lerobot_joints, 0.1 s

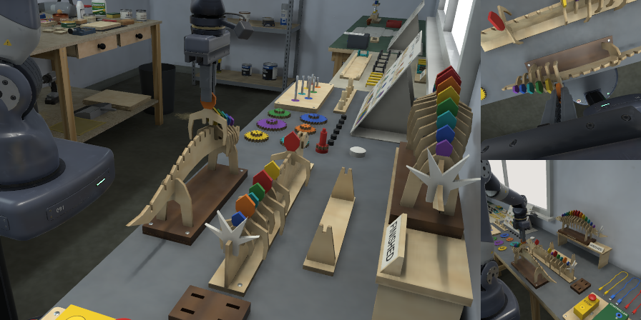R joints -35 16 98 0 65 35, 360 212 227, 0 0 -100, 0 -100 0, 5. Torso joints 505. Base. Camera 721 -600 491, -30 86 -42, 94 35 4
{"j1.pos": -35.3, "j2.pos": 16.5, "j3.pos": 98.2, "j4.pos": -0.2, "j5.pos": 65.4, "j6.pos": 35.1, "grip.pos": 4, "t1.pos": 505.4, "forward.pos": 0.0, "left.pos": 0.0, "turn_left.pos": 0.0}

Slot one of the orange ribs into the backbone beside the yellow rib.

{"j1.pos": -35.3, "j2.pos": 16.9, "j3.pos": 98.4, "j4.pos": -0.2, "j5.pos": 64.8, "j6.pos": 35.2, "grip.pos": 0, "t1.pos": 505.4, "forward.pos": 0.0, "left.pos": 0.1, "turn_left.pos": 0.0}
